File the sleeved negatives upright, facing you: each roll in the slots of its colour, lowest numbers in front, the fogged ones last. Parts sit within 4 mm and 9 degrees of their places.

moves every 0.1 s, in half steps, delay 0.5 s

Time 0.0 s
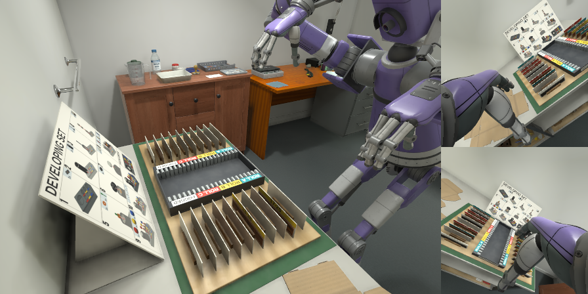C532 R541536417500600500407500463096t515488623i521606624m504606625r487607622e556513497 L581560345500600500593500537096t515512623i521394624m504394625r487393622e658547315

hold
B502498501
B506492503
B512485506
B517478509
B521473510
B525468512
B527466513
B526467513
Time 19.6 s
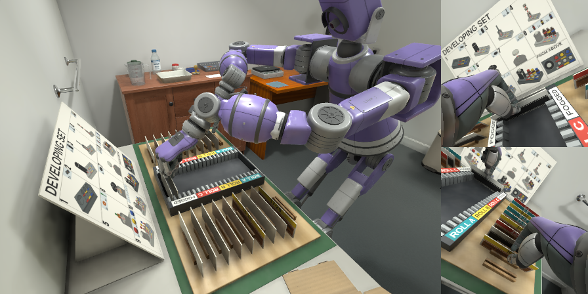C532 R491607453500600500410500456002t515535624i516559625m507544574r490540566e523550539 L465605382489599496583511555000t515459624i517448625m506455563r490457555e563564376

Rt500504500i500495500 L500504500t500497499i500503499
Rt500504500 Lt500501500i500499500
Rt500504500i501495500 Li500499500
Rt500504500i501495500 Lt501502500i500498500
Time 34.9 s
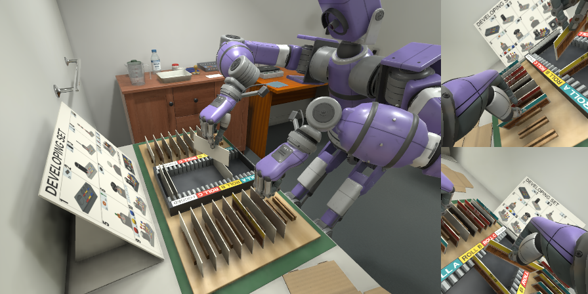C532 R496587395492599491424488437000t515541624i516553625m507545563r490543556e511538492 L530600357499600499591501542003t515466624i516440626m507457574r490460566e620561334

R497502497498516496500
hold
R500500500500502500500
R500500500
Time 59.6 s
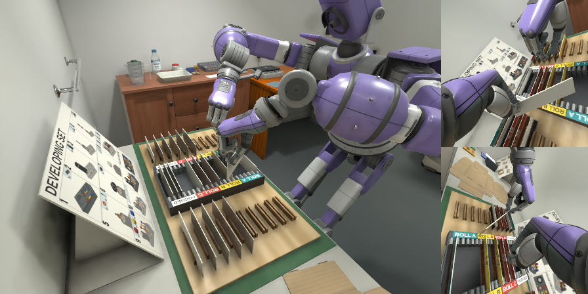C532 R501578404480598494484490402003t515534624i516559626m506544574r490540566e513530505 L507580367487599493595511472000t515459624i517448626m506455563r490457555e605550337

R511492499504466504500 L473492551496538504500
R511496497504468504500 L471494550496538504500
R508498494504470504500 L472494545495534506500t503489496m500500499
R507500493504472504500 L478496542495530506500
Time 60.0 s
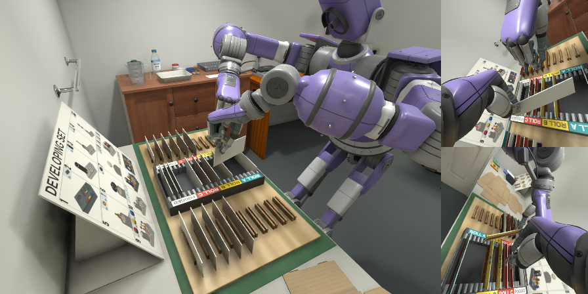C532 R505575405478597492508494401003t515534624i516559626m506544574r490540566e513531507 L500579378481598494584513447000t515459624i517448626m506455563r490457555e597550340

R504500493503480503500 L483496531496522504500
R503502494501486501500 L490498520499516501500
L495500512
L497500503500502500500
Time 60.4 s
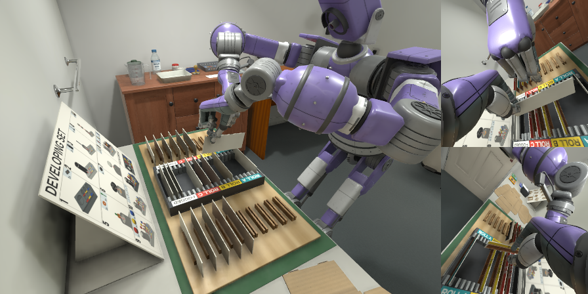C532 R508574405477597490531497405003t515534624i516559626m506544574r490540566e513531506 L494577389476597496566513426000t515459624i517448626m506455563r490457555e588550346

hold
hold
R493510499500498500500
R489522498500496500500
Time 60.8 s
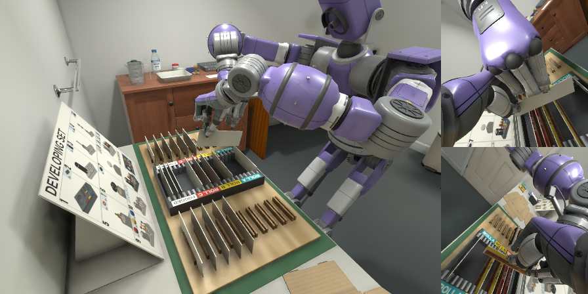C532 R508574404477597488544500410003t515534624i516559626m506544574r490540566e512533503 L491577395473596498553513417000t515459624i517448626m506455563r490457555e582551350

R489528498500496500500
R491524498
R494520497
R496514499
R499506499
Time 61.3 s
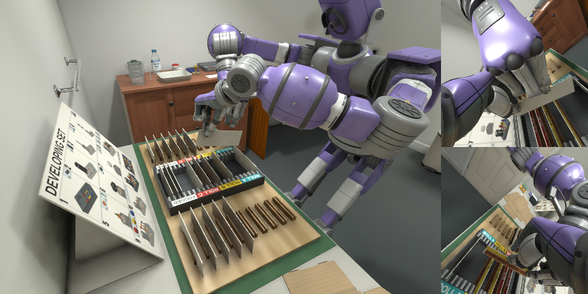C532 R508574404477597488545500411003t515534624i516559626m506544574r490540566e512534503 L491576395473596498553513416000t515459624i517448626m506455563r490457555e581551351

Re500494503
hold
hold
Rt500502500i500497500
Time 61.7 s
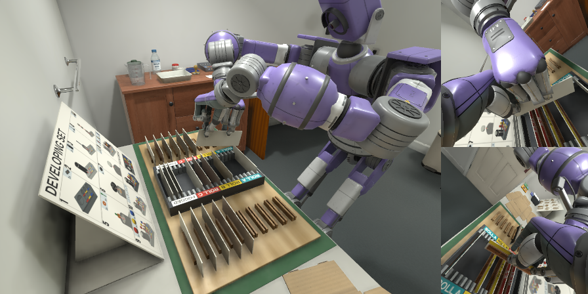C532 R506580403477597488546500411003t515534624i516559626m506544574r490540566e511537502 L491577395473596498553513416000t515459624i517448626m506455563r490457555e581551351

Rt500505500i500495500
Ri500494500
Rt500504500i501494500
Rt500504500i501495499
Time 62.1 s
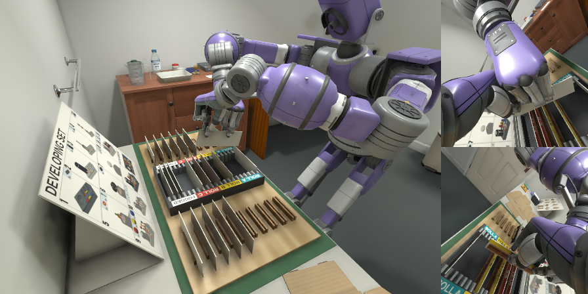C532 R506580403477597488546499411003t515534624i516559626m506544574r490540566e511537502 L491577395473596498553513416000t515459624i517448626m506455563r490457555e581551351

Rt500504500
Rt501504499i501495499
Rt501507497i501491497m500500498r500500498
Rt501511495i502487495m500500497r500500497
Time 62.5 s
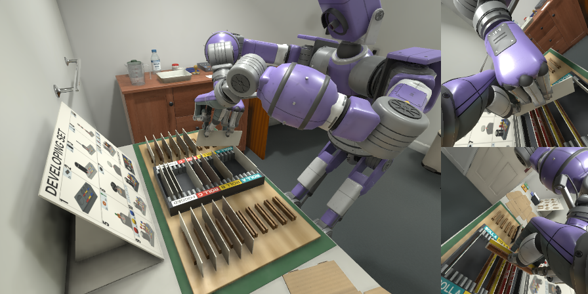C532 R506580403477597488546499411000t515538624i516555626m506544574r490540566e511537502 L491576395473596498553513416000t515459624i517448626m506455563r490457555e581551351

Rm500500497 Lt501492498i501509497
Rt501512496m500500497r500500497 L500498500t500497499i500503499
R500498500m500500497r500500497 Lt500501500i500499500
Rm500500497 Li500499500
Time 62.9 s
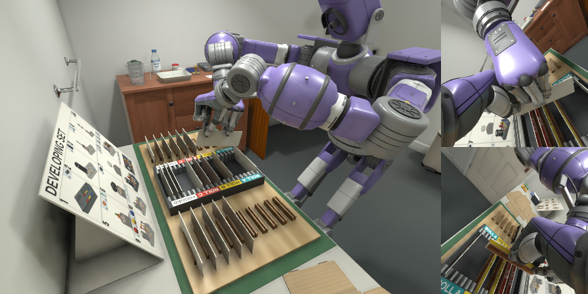C532 R506580403477597488546499411000t515539625i517553626m506544574r490540566e511537502 L491577395473596498553513416000t515459624i517448626m506455563r490457555e581551351

Rm500500497r500500497 Lt500502500i500498500
Lt500502500i500498500
Rm500500497r500501497 L500498500t500505500i499494500m500500502r500501502
L503488500r500501505
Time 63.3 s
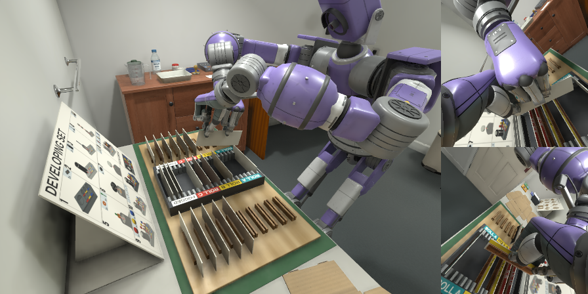C532 R506580403477597488546500411000t515539624i517551625m506544571r490540562e511537502 L491576395473596498553513416000t515460624i516447626m506455563r490457555e581551351

Rm500500497 L508476500m500501507r500501506
Rm500501498r500501499 L514468494500494500500t500501500m500503506r500501506
L516468485501486499500m500501506r500501505
R499500499499506499500 L520480475503478497500m500500505r500501504e530480479
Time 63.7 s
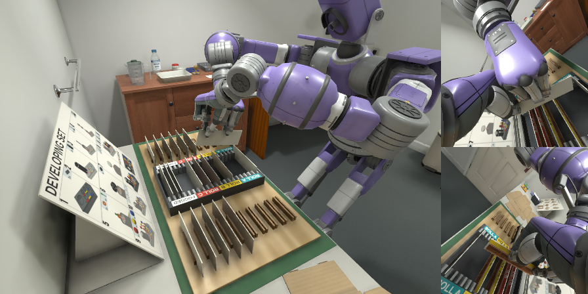C532 R506580403477597488546500411000t515540624i517551625m506544567r490540559e511537502 L491576395473596498553513416000t515462624i516446626m506455563r490457555e581551351

R497502497497514497500 L520496466504472496500
R496504496496522496500 L517512461505466494500
R494506495495528493500 L515526457505462494500m500500501
R494506495495532493500 L515530457505464494500
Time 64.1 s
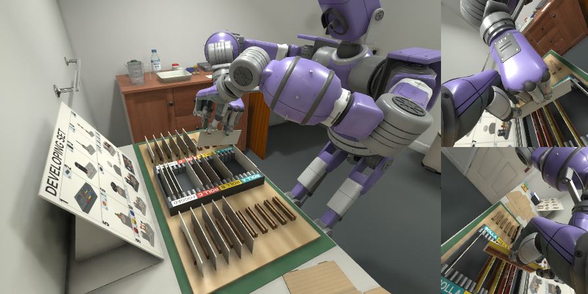C532 R506580403477597488546500411000t515540624i517551625m506544564r490542557e511537502 L492572395473596497555513417003t515466624i516440626m506457569r490459562e582549350

R494506495495536493500 L515532457505464494500
R494506495495536493500 L515532457505462494500
R493506493495536493500 L515532457507462495500
R494506492494536492500e503486497 L513532455507462495500
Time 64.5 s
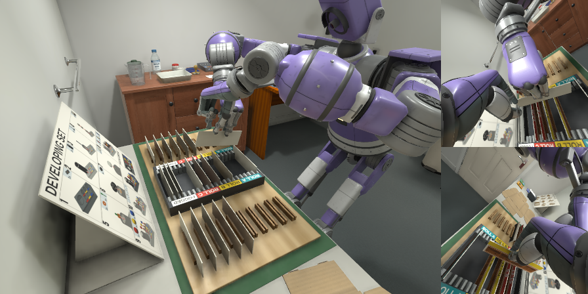C532 R505581402478597488538497407000t515540624i517552625m506545563r490542556e512536503 L497571388477597495571513430003t515466624i515440626m506457574r490460566e589547345

R494506492494538492500e503484494 L513532455505464494500e524502489
R494506495495538493500e502486491 L515530457505464494500
R491506495495538493500 L515530457504462496500
R493506493495536493500 L515534457505462494500
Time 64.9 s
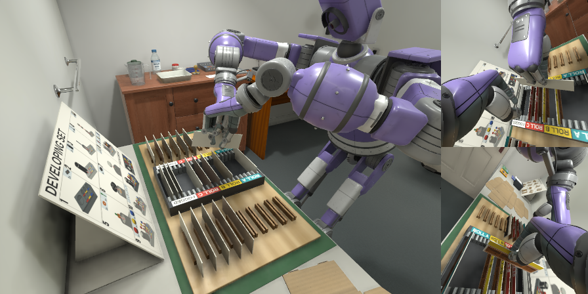C532 R504582401480598490514493401000t515540624i517552625m506545563r490542556e512534504 L500577379483598493587512452003t515466624i515440626m506457574r490460566e595548341

R493506493495536493500 L513532455505462494500
R494506495495536493500 L513532455505464494500
R494508495494538492500 L515532457505462494500
R493506493494538492500 L515530457504462496500
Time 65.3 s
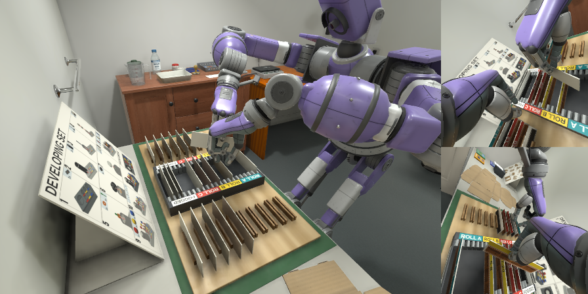C532 R502583400483598491486489402000t515540624i517552625m506545563r490542556e512532502 L503584369488599494597510478003t515466624i515440626m506457574r490460566e601549339

R493506493495538493500 L515532457504462496500
R494508495495536493500e500498479 L514530458504466496500
R494508495495536493500t503512496i502489496m500500499r500501499e502496474 L511524464504470496500
R493506493495536493500 L509518473504478496500
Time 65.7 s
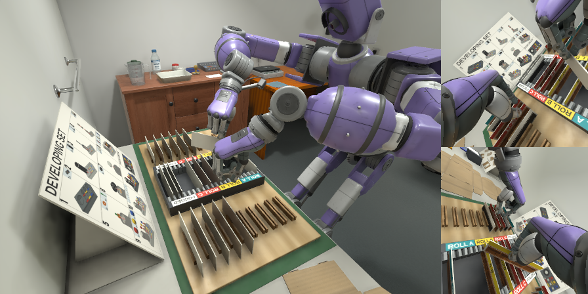C532 R501585399486599492460487409000t515540624i517552625m506545563r490542556e512532500 L506591360494600496600506506003t515466624i515440626m506457574r490460566e604552338

R493506493495536493500 L506514481503486497500
R493506493495538493500 L504506490501492499500
R494508495495536493500
R494508495495534493500
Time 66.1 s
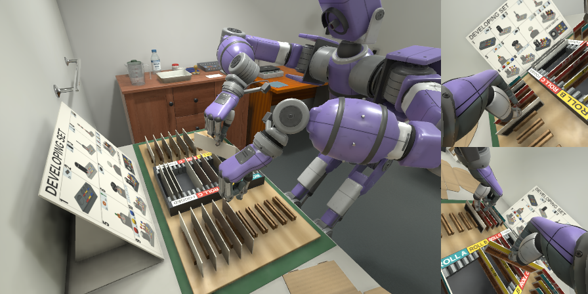C532 R500586397489599491436487424000t515540624i517552625m506545563r490542556e512533495 L509597351498600498594503533003t515466624i515440626m506457574r490460566e606554337

R496506496495530493500e504498474 L499500501
R496504496497522494500
R496502499500514497500
R500502500500508500500
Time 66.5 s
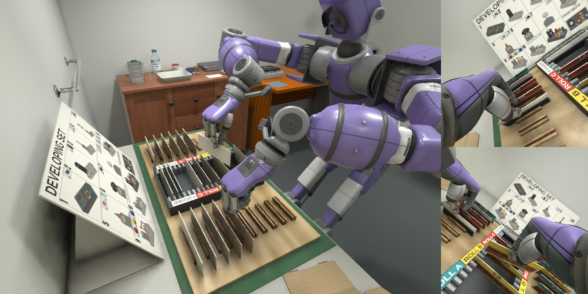C532 R498587396492599490418488444000t515540624i517552626m506545562r490543555e512533490 L511600347500600501590500544003t515466624i515440626m506457574r490460566e606555337

R500500500500504500500
hold
hold
R500512500500498500500 L500502500
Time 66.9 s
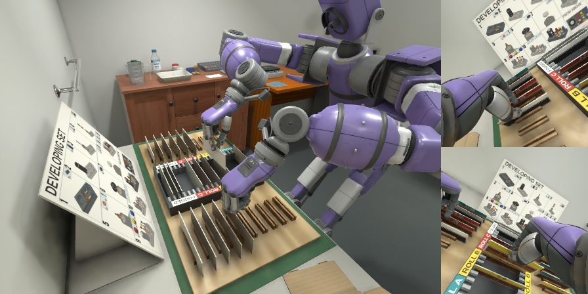C532 R497589395495599489407491464000t515540624i517552626m506545562r490543555e513534485 L511600347500600500590500544003t515466624i515440626m506457574r490460566e606555337

R501522499500496500500 L500504500e500494500
R500530500500496500500 L500508500499500501500
R499532499 L500508500
R500532500 L501514501
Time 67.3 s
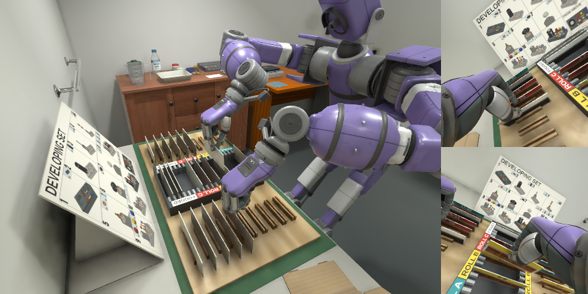C532 R497589395495599489406491467000t515540624i517552626m506545562r490543555e513534483 L511600347500600500590500544003t515466624i515440626m506457574r490460566e606555337

R500526500500498500500 L500512500
R499522504 L500514500
R496518507 L500514500
R497516503501500501500 L500514500
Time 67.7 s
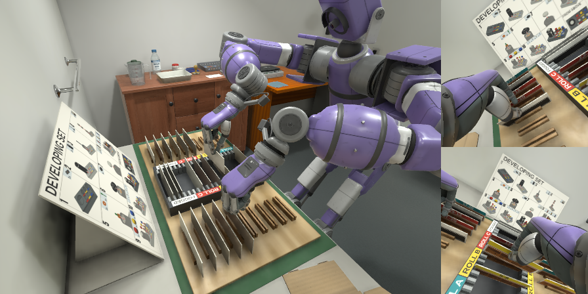C532 R497592395495599489407491465000t515540624i517552626m506545562r490543555e513536484 L511601347500600500590500544003t515466624i515440626m506457574r490460566e606554337

R500518500 L500512500
R503520494507500504500 L500510500
R504520493512500505500 L500508500
R504518493512500505500 L500506500
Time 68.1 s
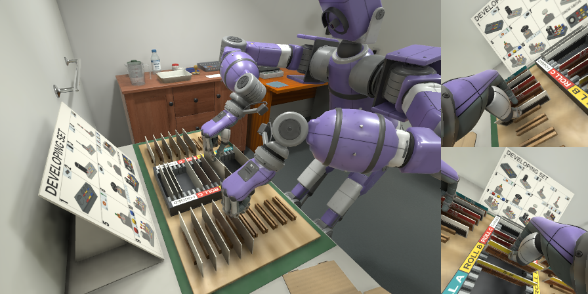C532 R497599395495599489407492464000t515540624i517552626m506545562r490543555e512539484 L511604347499600500590501544003t515466624i515440626m506457574r490460566e606556337

R503514494507500504500e505500480 L500504500
R501508496e504496487 L500502500
hold
hold
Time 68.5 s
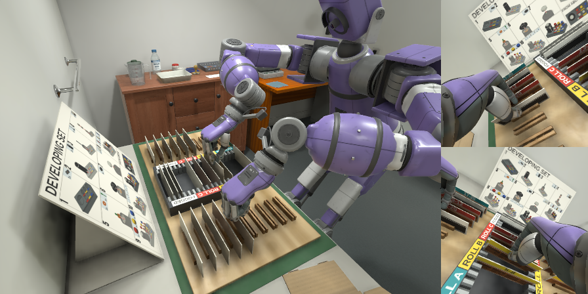C532 R497603395493599492407491464000t516540624i517552626m506545562r490543555e513541481 L511606347500600500590500544003t515466624i515440626m506457574r490460566e606557337

hold
R500502500t501506498i501494498 Lt500495500i501507500
R500504500t501500500i500499500
Rt500499500i500501500 Lt500495500i501508499
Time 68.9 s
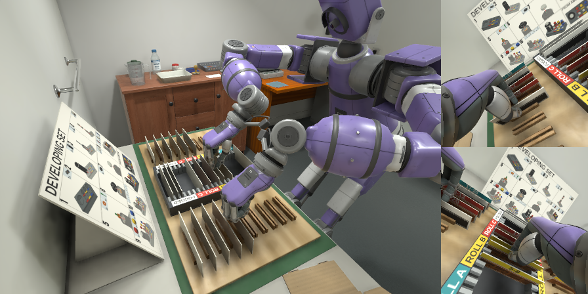C532 R497605394491600497407491464000t516540624i517552626m506545562r490543555e513541478 L511607347500600500590500544003t515466624i515440626m506457574r490460566e606557337

Rt500498500i500501500 Lt500495500
Rt500498500i500502500 Lt500497500
Rt500498499i499506500 Lt501496498i501505498
R500494500t500496500i498511500m500499504r500498504 L500494500t501493497i502510497m500500497r500500498
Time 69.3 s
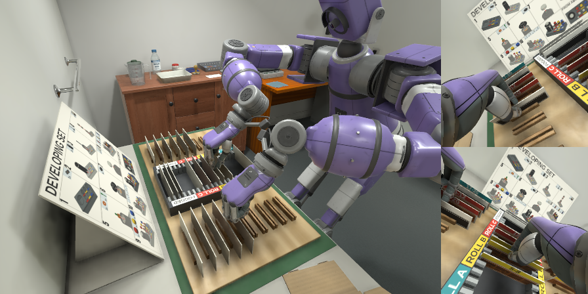C532 R497606394491600497407491464000t515540624i517552626m506545562r490543555e513541478 L511607347500600500590500544000t515464624i516443626m506457574r490460566e606557337

R499488504t500496500i498513499m500499506r500499505 L500484500t501489495i502513495r500500497
R491476516t500498500i499509498m500500507r500499505 L500464500t501489496m500500497
R480468534501500499500t500501500i499509500r500499506 L500448500m500500497r500500497
R471470552501498496500i499503501m500501503r500499505 L499438501t501488496i502511496m500500497r500500497
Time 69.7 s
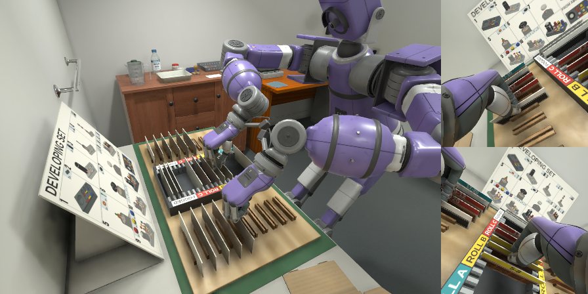C532 R497606394491600497407491464000t515536625i517551626m506545562r490543555e513542478 L511607347500600500590500544000t515461625i516447626m506457574r490460566e606557337

R464478567501496496500i500498501m500500502r500499504e491484575 L497438503m500500497
R457490577503496497500m500500502e494488584 L486448512m500500497r500499497e482474505
R454498583503496497500e498496585 L473462524500498500500e472478510
R453502584501496496500m500500502r500500501e501500588 L458480540500496503500m500500497r500499497e457488518
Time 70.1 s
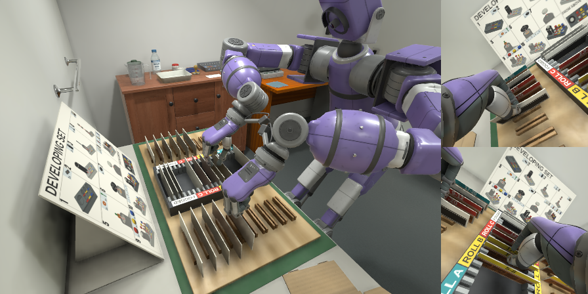C532 R496602396491600497407491464005t515533624i516561624m507544569r490542561e513540479 L511602347499600500590501544000t515461624i517449625m506457571r490460563e606556337

R455506586501496496500i500499500e505502583 L447496552502494504500
R453504584501494496500 L439500558502492504500
R456504581503494494500m500499501 L435502563500494506500m500499498r500499499
R457502577 L430500566502494507500
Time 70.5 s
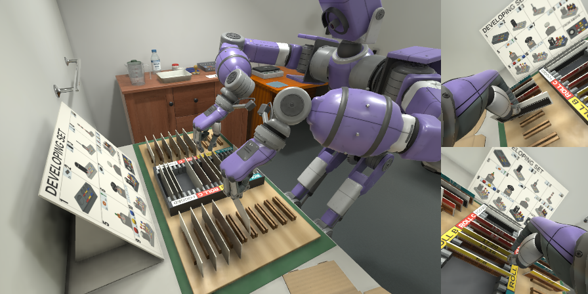C532 R489599411494600498408494461004t515534624i516561625m507544572r490540565e511537494 L509590348499600500590501544000t515460624i517449626m507457567r490459559e605551337

R464504570501498496500 L431502564502494507500e434496548
R471504552503498497500 L432500566502492507500
R479502535501498499500 L435500563502492507500
R490502517 L439502558502494504500
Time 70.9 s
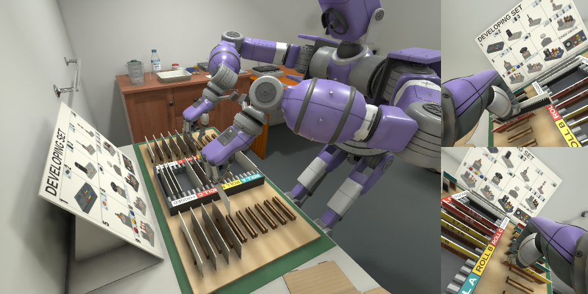C532 R478600431498600499410498457003t515534624i516560625m507544574r490540566e513538516 L496589361496600501587503549000t515460624i517449626m507456564r490458557e589550345

L444500552502496504500
L459500539500496506500
L473502527
L485500513500498503500
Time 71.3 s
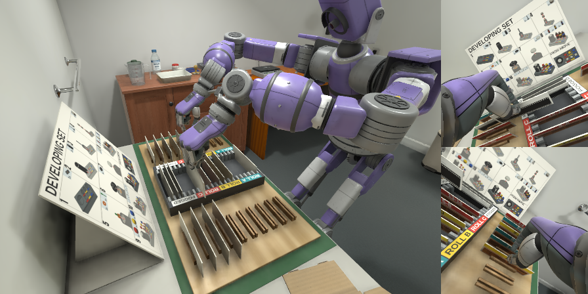C532 R472600442500600500410500456002t515534624i516559625m507544574r490540566e516539524 L483589374492600502585506553000t515460624i517449626m507456563r490458556e578550353

hold
hold
Lt503489497m500499500r500499499
L500502500
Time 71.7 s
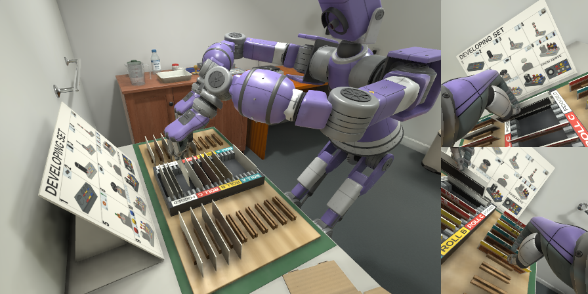C532 R471600444500600500410500456002t515534624i516559625m507544574r490540566e516540526 L472589383489599503583507556000t515460624i517449626m507456563r490458556e568550365

R501502501 L500512500501500501500
R501504501 L501522499502498504500
R500508500 L501530499502498504500e508510491
R500510500 L501532499
R500512500 L500530497501498501500
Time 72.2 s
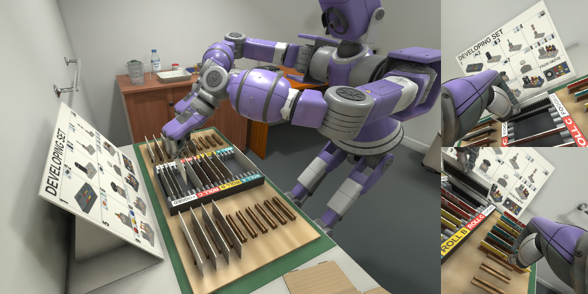C532 R471600443500600500410500456002t515534624i516559625m507544574r490540566e516540526 L471589384488599503582508556000t515460624i517449626m507455563r490457556e567551367

R500514500 L501528499
R500514500 L503522497500500500500
R500514500 L503520494
R500512500 L501516496
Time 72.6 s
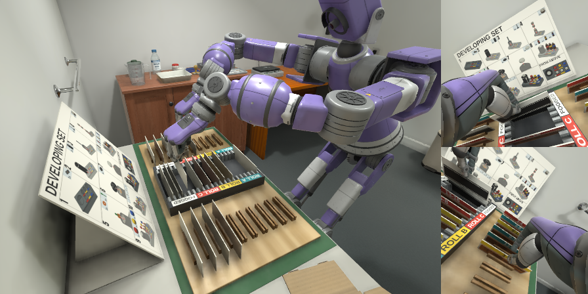C532 R471601444500600500410500456002t515534624i516559625m507544574r490540566e516540526 L471593384486599503582509557000t515460624i517449626m507455563r490457555e567553366

R500512500e500498500 L500516500499500499500
R500510500 L497518506493500496500
R500508500 L496520507488500495500
R500508500 L496518507490500496500
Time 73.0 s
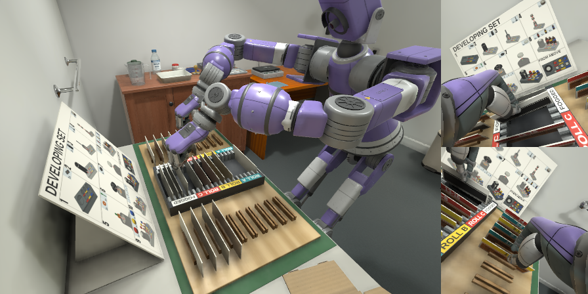C532 R471604444500600500410500456002t515534624i516559625m507544574r490540566e516542526 L471599384486599504581509558000t515460624i517449626m507455563r490457555e568556365

L497512506493500496500
L499508504
hold
L500500500
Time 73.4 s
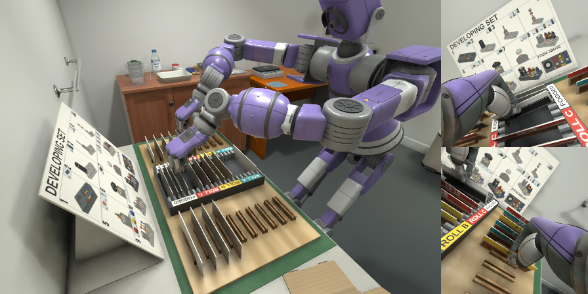C532 R471606444500600500410500456002t515534624i516559625m507544574r490540566e516542525 L471602384487599502581510557000t515460624i517449626m507455563r490457555e567557367

hold
hold
hold
Rt500505500i500496500 L500502500t501494498i501506498
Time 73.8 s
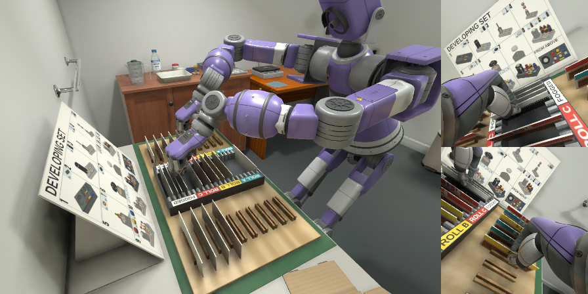C532 R471607444500600500410500456002t515534624i516559625m507544574r490540566e516542525 L471605385490599496582511557000t515460624i517449626m507455563r490457555e566557370

L500504500t499500500i500501500
Rt500505500i501495500 Lt500501500i500499500
Rt500505500i501495500 Lt501502500i500499500
Rt500504500i501495500 Lt501502500i500498500
Rt500502499i500498499 Lt501503500i500497500
R500494500t501506497i501494497m500500498r500500498 L500494500t500505500i499493500m500501504r500502504
